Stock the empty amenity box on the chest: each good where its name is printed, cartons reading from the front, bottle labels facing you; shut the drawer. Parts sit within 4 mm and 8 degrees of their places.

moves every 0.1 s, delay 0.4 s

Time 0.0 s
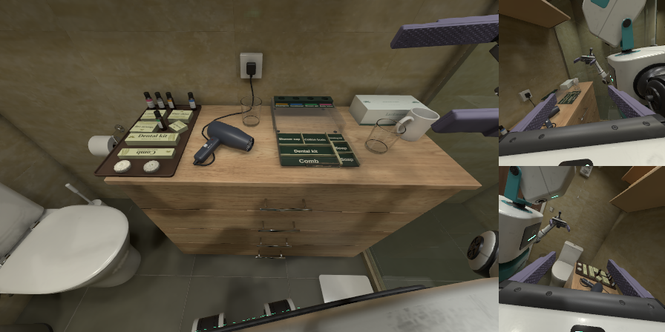C547 R548518303400507506503469595128e614582268 L433527264593507535534509407128e385588208

hold
R500498500 L500498500
R500491500e500491500 L500491500e500491500
R500483500e500483500 L500483500e501483500
R500477500e500478500 L500478500e499478500
R500475500e502476502 L500475500e497476501
R500476500e502477501 L500476500e498477501
R500479500e500479500 L500479500e500479500
R500480500e500480500 L500480500e500480500
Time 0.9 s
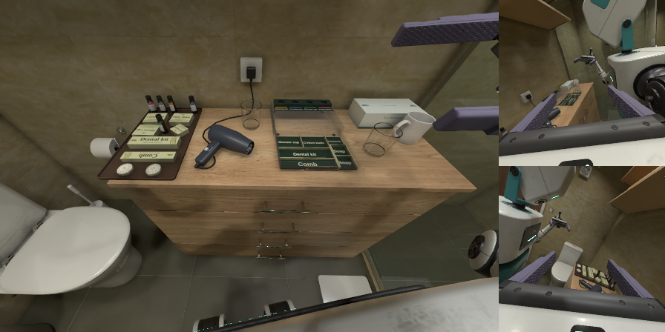C547 R548518303400507506503469595128e614582269 L433526264593507535534509407128e384588208

R500481500e500481500 L500481500e500481500
R500482500e499482499 L500482500e501482500
R500487500e497486497 L500486500e505485499
R500494500e497493497 Le505492498
R500499500
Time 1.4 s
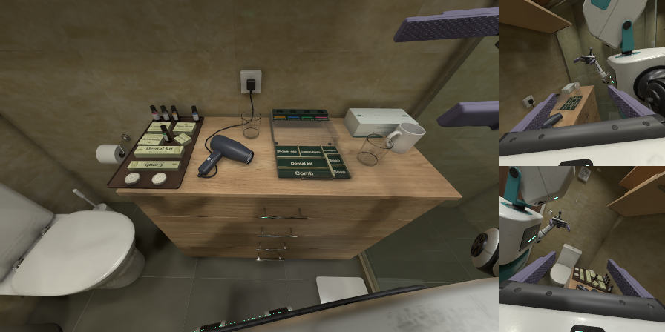C547 R548517303400507505503469595128e615582269 L433525264593507535534509407128e383588208

hold
L500499500
hold
hold
B500500503
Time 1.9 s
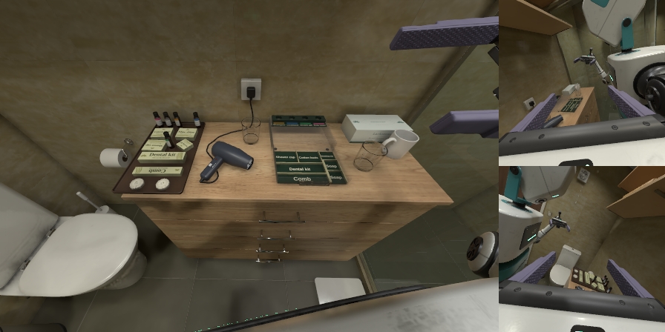C547 R548519303400507506503469595128e614583268 L433527264593507535534509407128e385589208

B500500509
B501500515
B501500521
B501500527
R499500500 B501500533
B501500538
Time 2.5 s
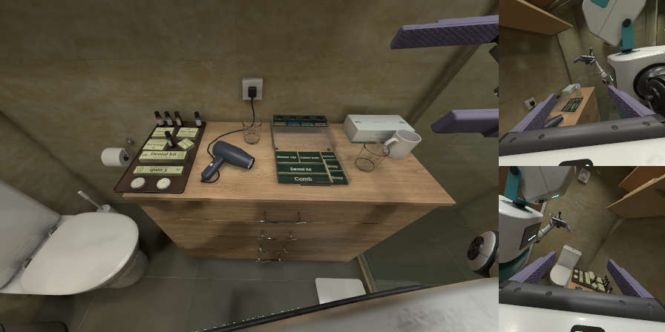C547 R548519303400507506503469595128e613583269 L433527264593507535534509407128e385588207

L499500500 B501500543
B501500549
B502500554
B502500558
L500500500 B502500562
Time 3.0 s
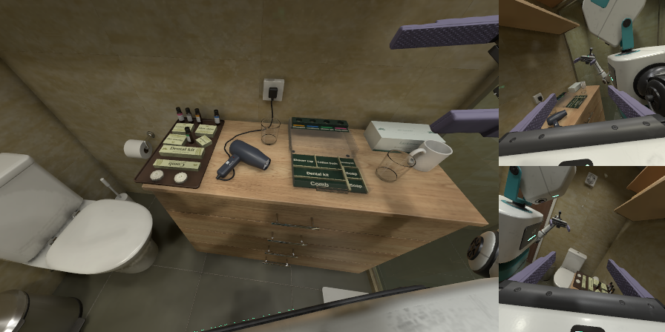C547 R548519303400507505503469595128e614583268 L433527264593507535535509407128e385588208

B502500567
B502500571
B503500573
B503500576
R500500501 L500500500 B502501579
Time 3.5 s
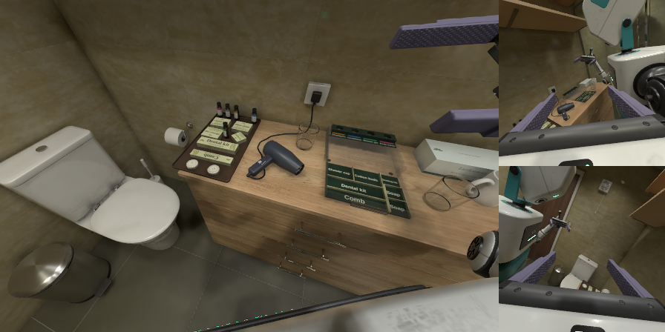C547 R548519303400507505503469595128e612583271 L432527264593507535535509407128e385589205

B502501581
B503500582
R500500500500500500500 B503500583
R500500500 B503500584
B502500584
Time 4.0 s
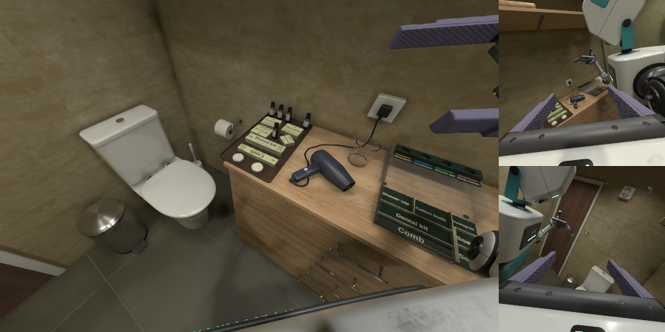C547 R548519303400507505503469595128e612582272 L432527264593507535535509407128e385589204

B502500584
B503500583
B503500582
B503500581
L500500499500500500500 B502501579
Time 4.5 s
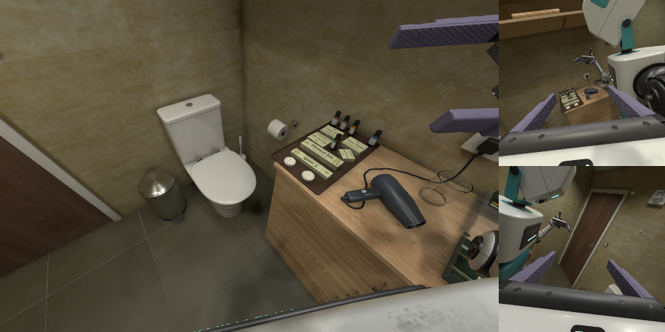C547 R548519303400507505503469595128e614582268 L432527264593507535535509407128e385589208

B502501576
B502500573
B503500570
B503500566
B502500562
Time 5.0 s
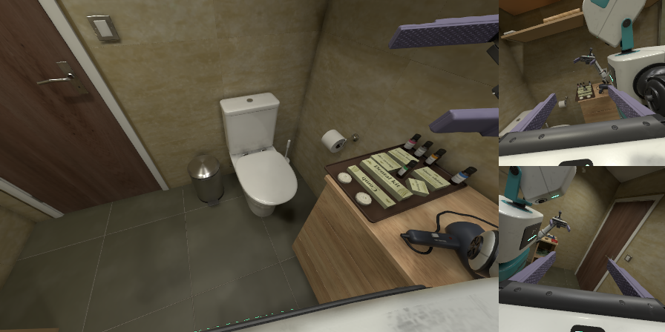C547 R548519303400507505503469595128e612582272 L432527264593507536535509407128e385589204

B501500558
B501500554
R501500500 B502500549
L501500501 B502500544
B501500538
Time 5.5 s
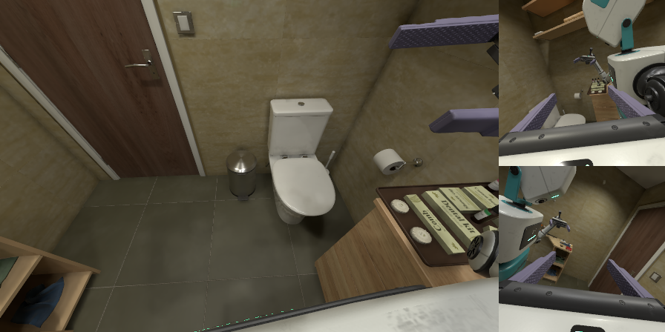C547 R548519303400507505503469595128e614582268 L432527264593507536535509407128e385589207

B501500532
B501500526
L500500501 B501500521
R501500500 B500500515
R501500499 B500500509
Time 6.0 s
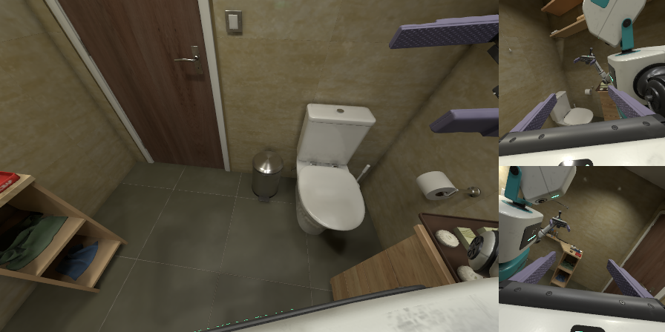C547 R548519303400507505503469595128e613582270 L433527264593507535535509407128e385589206

B500500502
B501500496
B503500489
B505500483
B507500476
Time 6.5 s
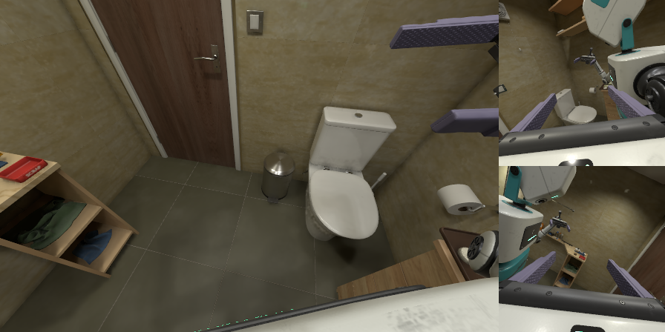C547 R548519303400507505503469595128e614582268 L433527264593507535535509407128e385589208

L501500501 B509500470
R501500500 B510500464
B512499459
B514499453
B515499448
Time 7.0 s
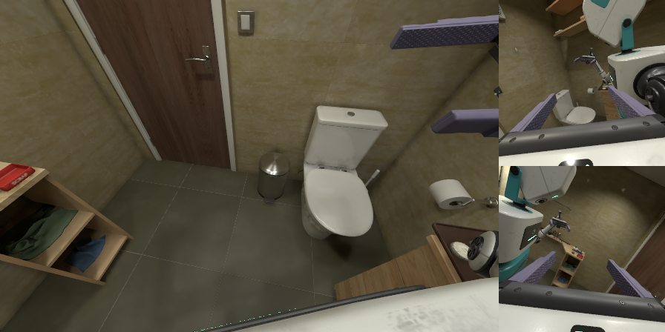C547 R548519303400507505503469595128e614583267 L433527264593507535535509407128e385589210

B516499443
B517499438
B519499434
L500500501 B520499430
B521499426
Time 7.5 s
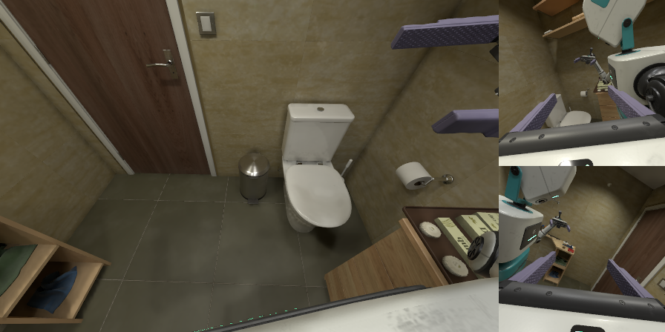C547 R549519303400507505503469595128e615583266 L433527264593507535535509407128e385588211

B521499423
R501500499500501500500 B522498421
B523498420
L501500500500500500500 B524498418
B524498417
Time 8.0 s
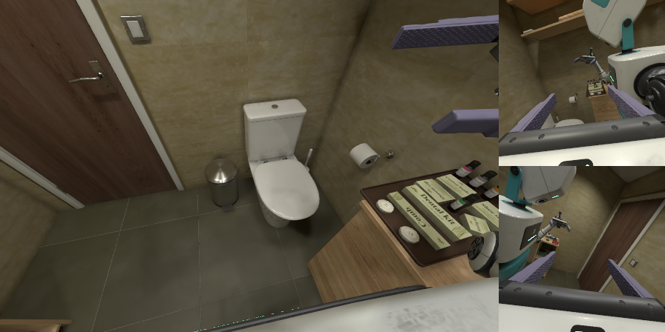C547 R549519303400507505503469595128e615583266 L433527264593507535534509407128e384588213

B524498416
B523498416
L500500500500500500500 B523498417
R500500500 B523498418
B523499420
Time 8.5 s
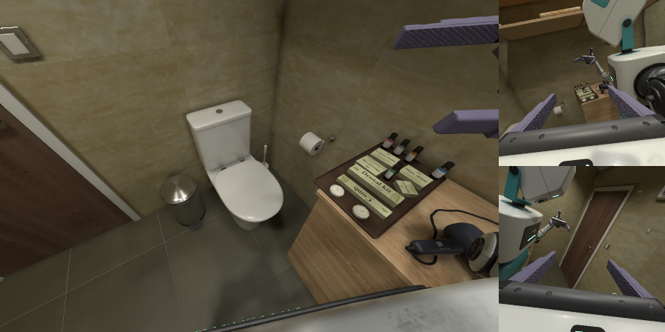C547 R549519302400507507504469595128e615583265 L433527264593507535534509406128e384588213

B522499422
B522499424
B521498427
B520498430
B518499434
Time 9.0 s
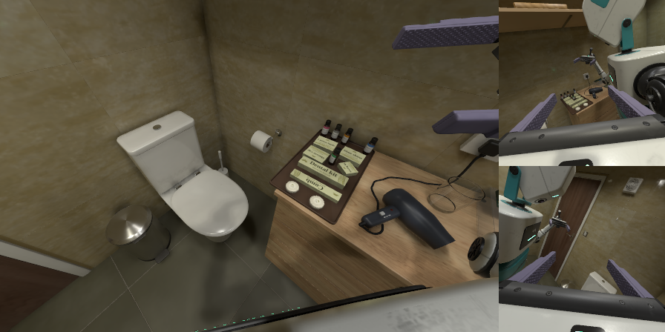C547 R549519303400507506504469595128e615583266 L433527264594507535534509406128e384588213

B517499439
B516499444
R500500500500499500500 B515499448
B513500453
R499500500 B511500459
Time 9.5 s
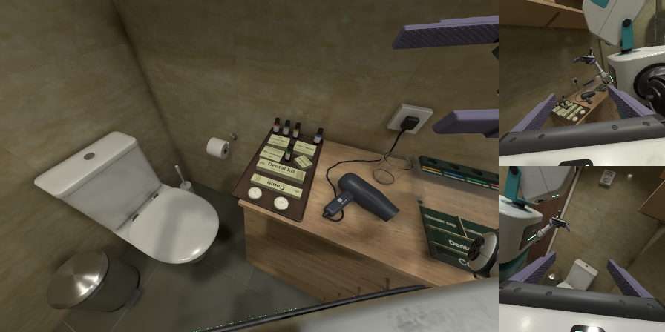C547 R549519303400507506504469595128e614583268 L433527264594507535534509406128e384588208

L499500499 B510500465
B508500472
B507500478
B505500484
L500500499 B503500490
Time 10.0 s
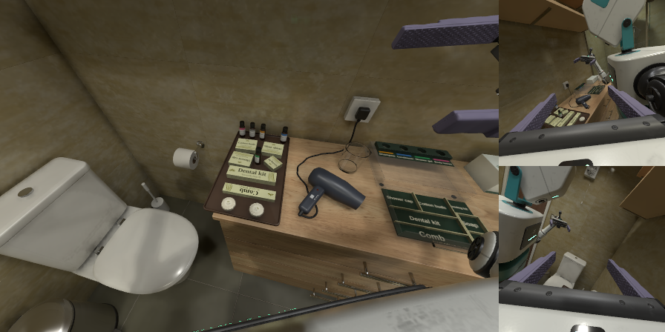C547 R548519303400507506503469595128e614583267 L433527264594507535534509406128e385588210

hold
hold
hold
hold
R499501501500501500460
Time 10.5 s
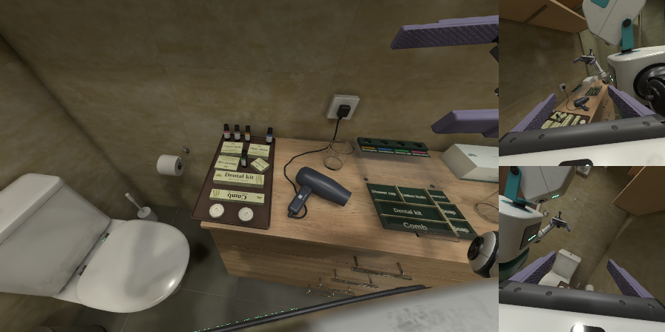C547 R548519303400507506503469595128e614583268 L433527264594507535534509406128e385588208

R494506508499504498460
R488513517498508496460
R482520525497512495460
R478525532496515494460
R475529538494518493460
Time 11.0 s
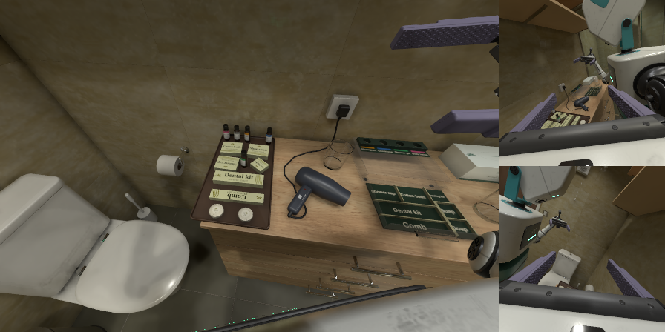C547 R548519303400507507504469595127e614583268 L433527264593507535534509406128e385589208

R474533542493520493460
R475535543493521493461
R478536543493521494500e505493502
R481536544492521495500e501493509
R483537544492521495500e495494517
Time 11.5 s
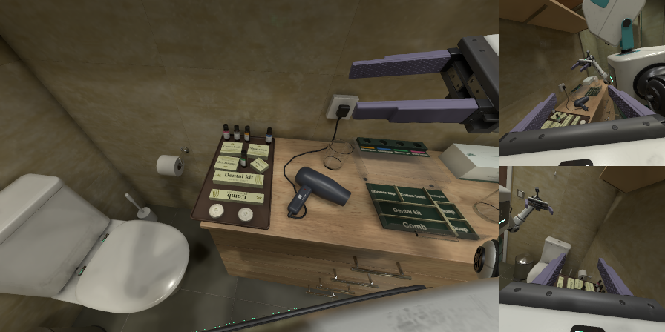C547 R536532320407520531526475593058e616583264 L433527264593507535534509406128e385588208

R486538544492521495500e487499522
R489538545491520496500e478506526
R492539545491520497500e471511525
R494540544491519498500
R496540544491519499500
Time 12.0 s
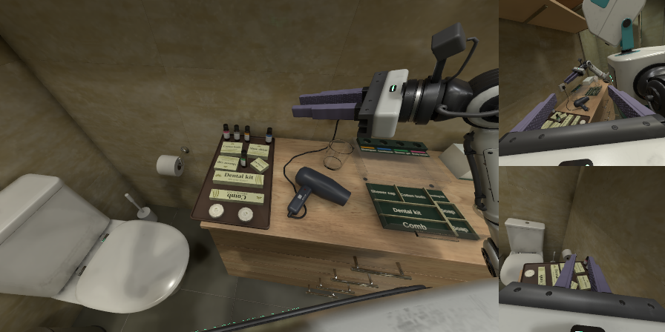C547 R525552344428536559557483580030e614580270 L433527264593507535534509406128e385588208

R498541544491519499500
R499541543492518499500
R500540542492518500500
R501537538492517501500
R501532533493514501500
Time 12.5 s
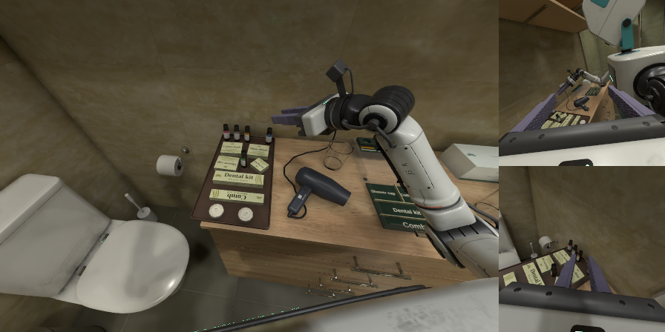C547 R521573368453550573582492557030e597587282 L433527264593507535534509406128e385589208

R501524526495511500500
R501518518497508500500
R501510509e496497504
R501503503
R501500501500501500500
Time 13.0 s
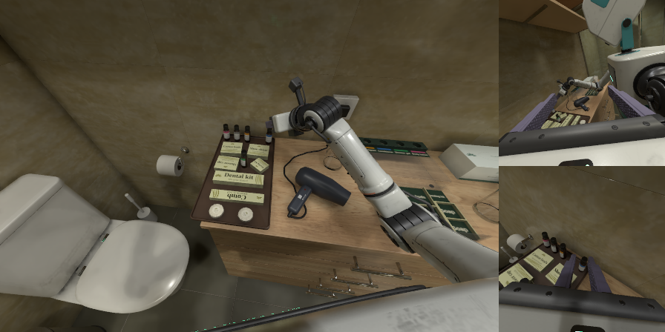C547 R521593388475560576595499532030e581589289 L433527264593507535534509406128e385589208

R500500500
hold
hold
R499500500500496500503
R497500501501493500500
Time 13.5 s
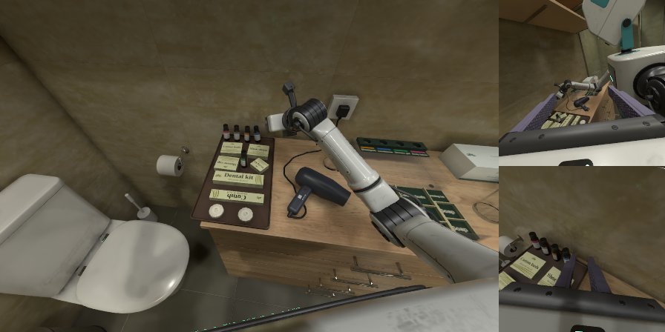C547 R522597392479561576596500527030e580588290 L433527264593507535534509406128e385589208

R497501502501490500500
R495503501501488499500
R494504501502486499500
R493506501502484499500
R494506501502483499500
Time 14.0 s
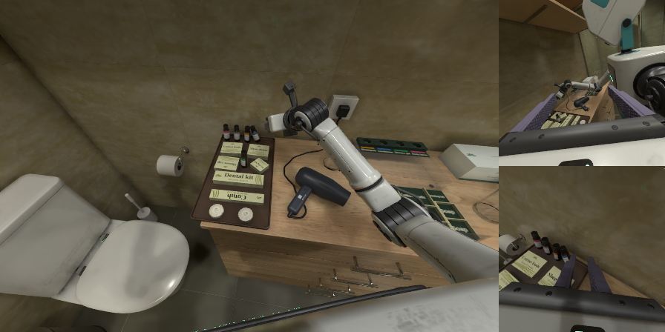C547 R521597392474561575594499533030e583587290 L433527264593507535534509406128e385589208

R494505501502483499500
R494506501502483499500
R494507501503483499500
R493507501503483500500
R494508501502484499500
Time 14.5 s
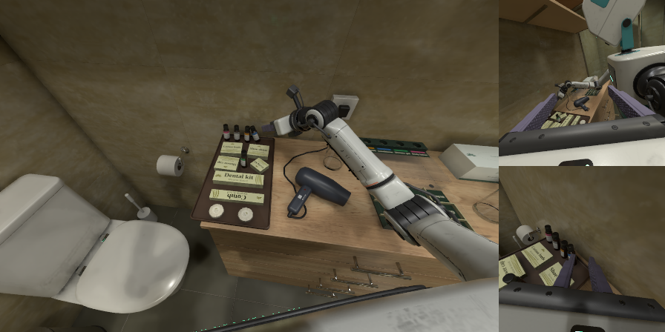C547 R517599393455559567581496559033e589584290 L433527264593507535534509406128e385589208

R494506501502486499500
R495505501502487499500
R496505500501490499500
R497504500501493500500
R499502500501496500500
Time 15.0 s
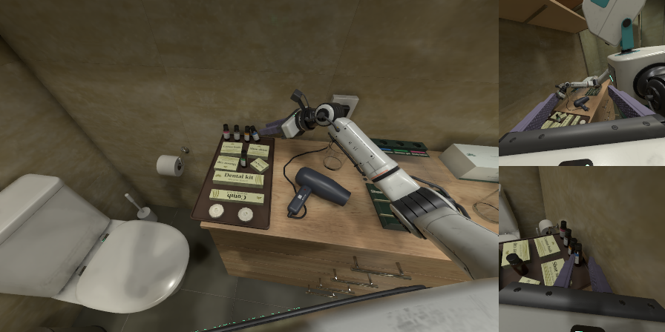C547 R514603393437558552559491580033e589580293 L433527264593507535534509406128e385589208

R500500500
hold
hold
R496505502
R493510505
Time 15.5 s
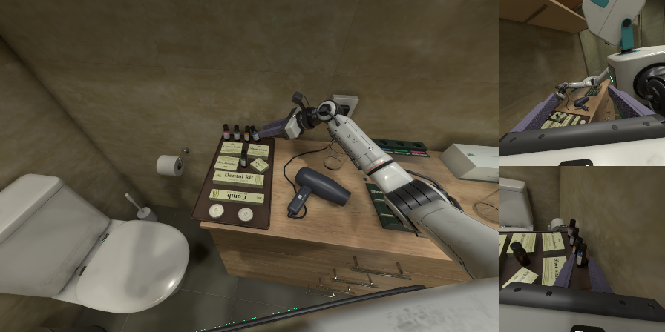C547 R513605394431557544547489588033e586579295 L433527264593507535534509406128e385589208

R490512507
R490511508500500499500
R490510507
R491508506
R492507504
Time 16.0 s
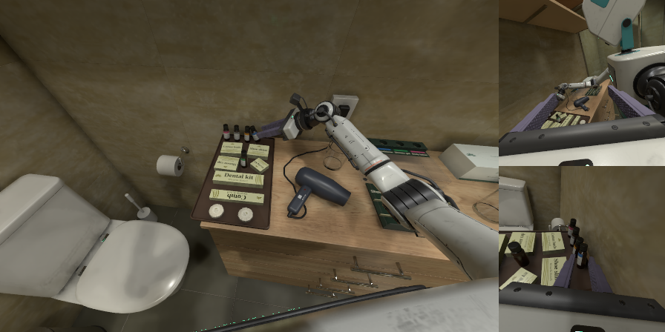C547 R511607394431557544547489588033e584579295 L433527264593507535534509406128e385589208

R495505503
hold
R500500501
hold
hold
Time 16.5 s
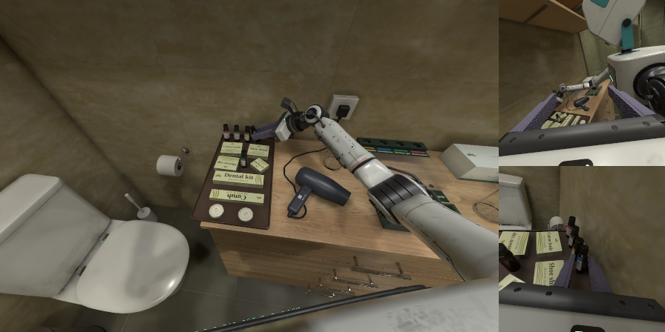C547 R505613398431558544547489588033e577579298 L433527264593507535534509406128e385589208

R500500500500500500488
hold
hold
hold
hold
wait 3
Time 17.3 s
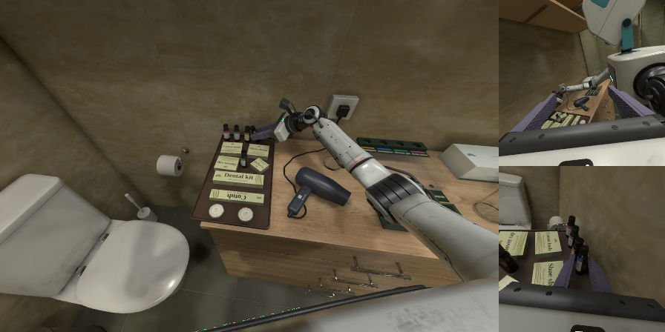C547 R505613398431558544547489588024e577579298 L433527264593507535534509406128e385589208

R505495499
R510490497
R513485494500501501500
R513482491
R520480485500502502500
R528479479500503503500
R535479474500504503500
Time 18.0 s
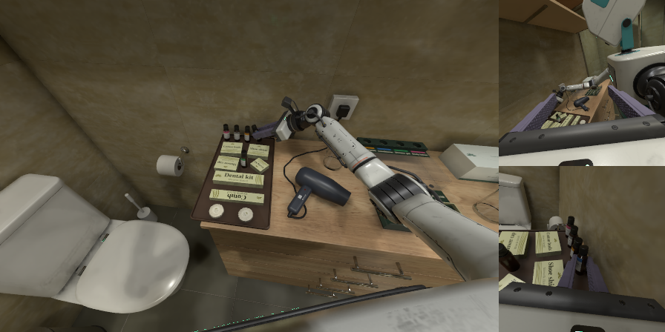C547 R508610397431558544547489587024e581579297 L433527264593507535534509406128e385589208

R539477472501504504500e540504470
R541478471501504504500
R543480472501504504500
R545481474501505504500
R547483475501505504500
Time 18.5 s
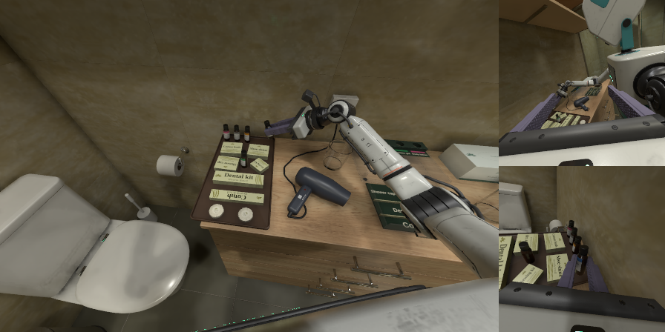C547 R523598387432555549553490584024e600580285 L433527264593507535534509406128e385589208

R548483478501505505500
R549484481501505505500e527486462
R551486485502505504500e520490464
R554489489502506504500e514495467
R556494494502506504500e506502473
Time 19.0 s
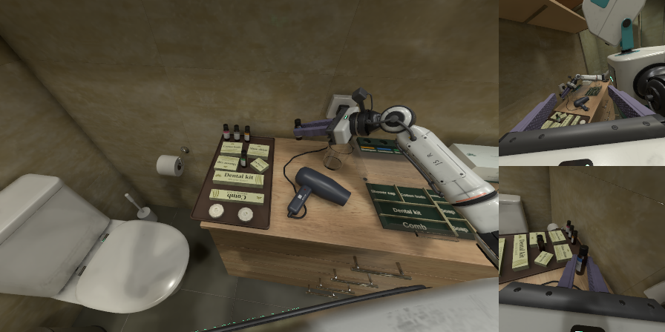C547 R547588372434549557562493578024e621575265 L433527264593507535534509406128e385589208

R557498499502507504500e500508480
R558502504502507505500
R558505507502507505500
R556509511502506504500
R554514514503506503500
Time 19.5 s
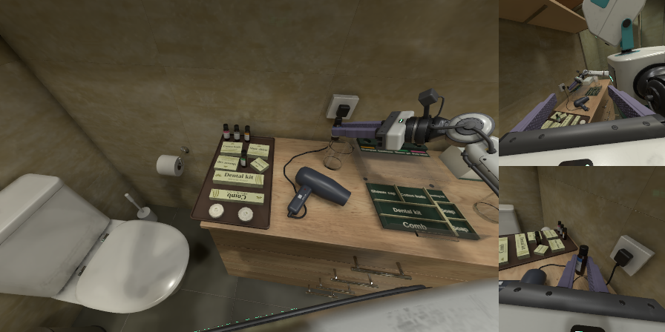C547 R576582366436542565570495571024e628574249 L433527264593507535534509406128e385589208

R552518517503507503500
R550519518502507503500
R545517517502506503500
R539515516502505502500
R530512513501504502500
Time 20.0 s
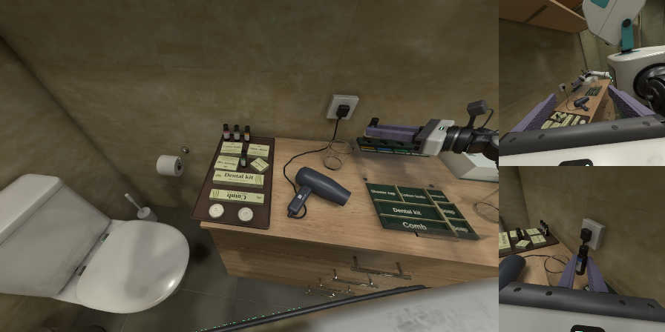C547 R606587371441534573577498563024e625577251 L433527264593507535534509406128e385589208

R522508509500503501500
R512505505
hold
hold
hold
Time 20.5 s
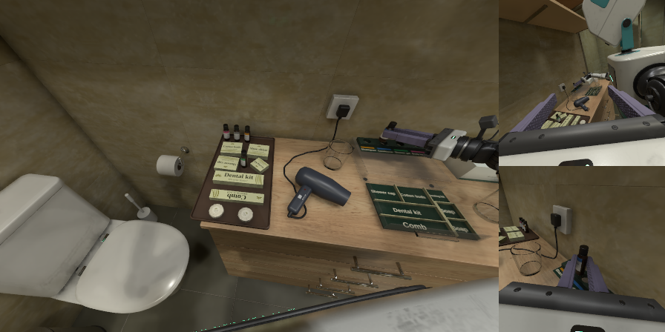C547 R626594378445528579582500557024e622576262 L433527264593507535534509406128e385589208

R500502500
R501504501501499499500
R501507501
R500509501500500500500
R500510501
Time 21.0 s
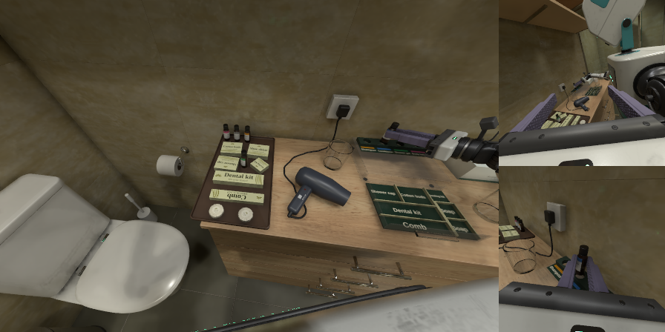C547 R629596380447528580583500556024e622575264 L433527264593507535534509406128e385588208

R500508500
R500505500
R500503500
R500502500
hold
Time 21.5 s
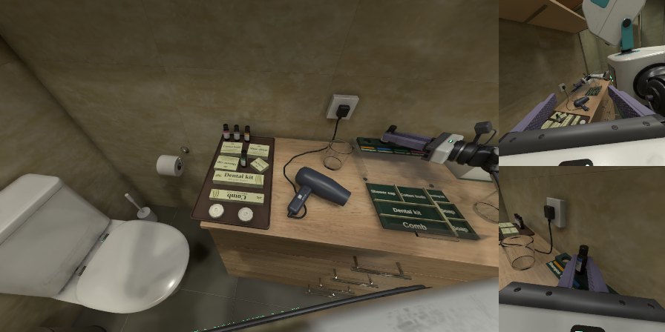C547 R629599380446528579583499556024e620575266 L433527264593507535534509406128e385588208

hold
R500501500499500500511
hold
hold
hold
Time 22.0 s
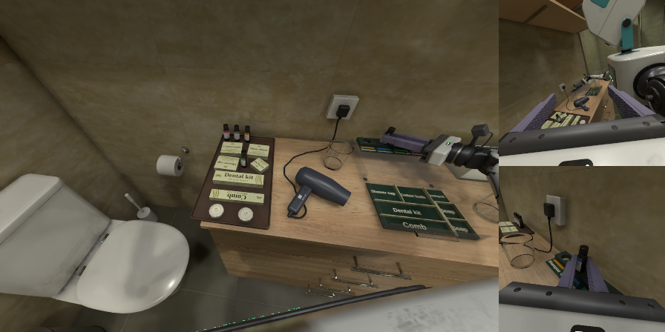C547 R629601380446528580583499556024e620575267 L433527264593507535534509406128e385589208

hold
hold
hold
hold
hold
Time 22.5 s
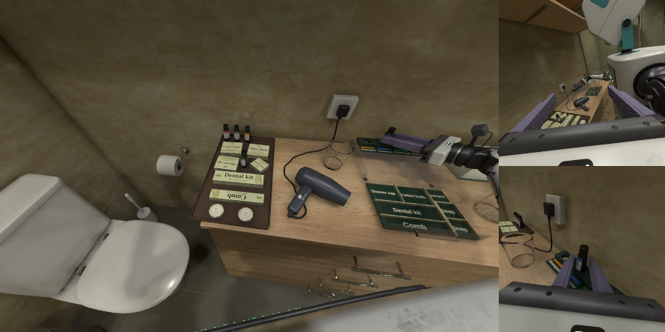C547 R629601380446529579583500556035e620575267 L433527264593507535534509406128e385589208

hold
hold
hold
hold
hold
